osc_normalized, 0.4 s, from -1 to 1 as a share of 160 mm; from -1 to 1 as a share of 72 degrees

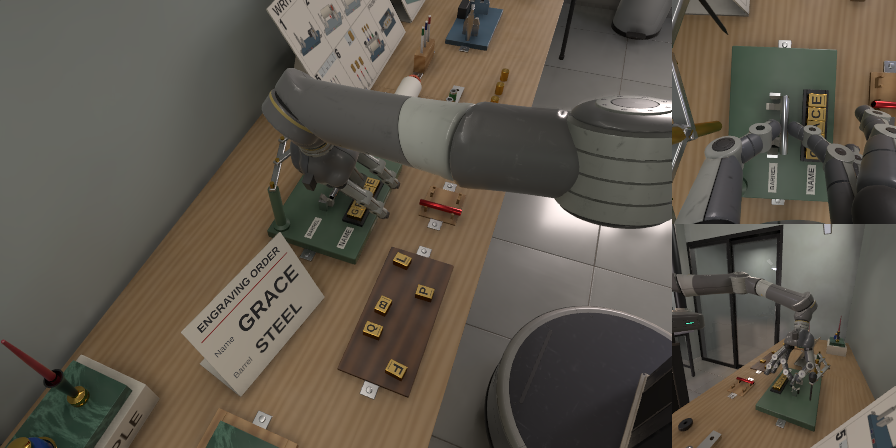R 691 188 915, 9 -37 -93, -99 -16 -3, 7, tips 0 -16 176, 30 100 173, 0 14 178, -30 100 174. Camera 308 703 1597, 38 -49 -78, -84 -54 -6

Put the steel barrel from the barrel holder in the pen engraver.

[0.075, 0.023, -0.052, 0.000, 0.000, 0.000, 1.00, 0.000, 0.000, 0.000, 0.000, 0.000, 0.000, 0.000, 0.000, 0.000, 0.000, 0.000, 0.000]
